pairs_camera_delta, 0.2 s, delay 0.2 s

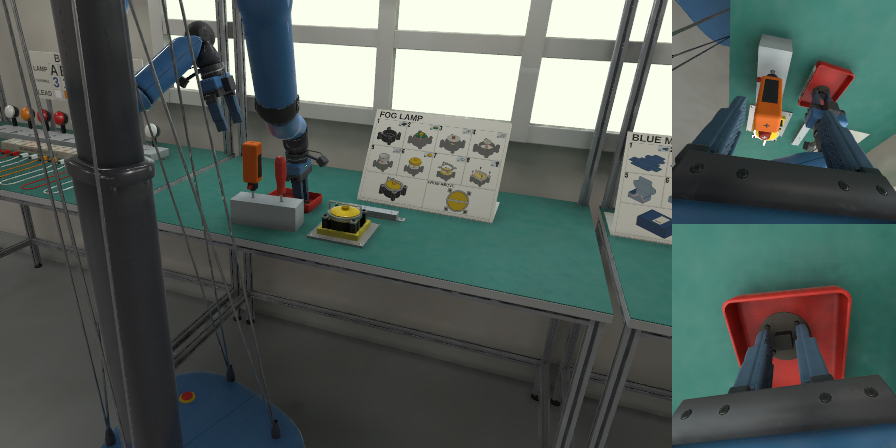R -106 -79 1542, 6 89 45, -32 45 -84, 28. L -286 -273 1353, 26 90 35, 26 -42 87, 80. Base. Camera 567, 3 -92 -40

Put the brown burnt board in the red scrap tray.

R: position x=+0 y=-8 z=-3 | L: position x=+0 y=+0 z=+0 | base forward=+0 left=+0 turn_left=+0.0
